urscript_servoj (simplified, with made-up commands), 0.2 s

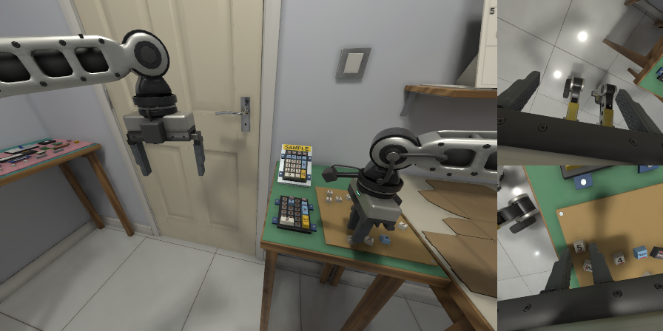R joints 120 58 -119 115 -78 81 -24, 395 -250 36, 0 0 -100, 97 -24 0, 26. L joints 121 37 -101 92 115 -97 54, 447 164 172, 0 0 -100, 0 -100 0, 110. Torso joints 262. Base. Camera 131 0 356, 88 0 -48, 0 -100 0
right: servoj([2.0882, 1.0045, -2.0755, 2.0123, -1.3540, 1.4076, -0.4120])
right: rq_move(195)
left: servoj([2.1190, 0.6395, -1.7695, 1.5996, 2.0111, -1.6948, 0.9444])
left: rq_move(0)
set_torso([0.262])
set_base([0.000, 0.000, 0.0000])

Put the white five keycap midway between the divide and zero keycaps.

right: servoj([2.0656, 1.0049, -2.0825, 2.0159, -1.3758, 1.3871, -0.4155])
set_base([0.000, 0.000, 0.0003])
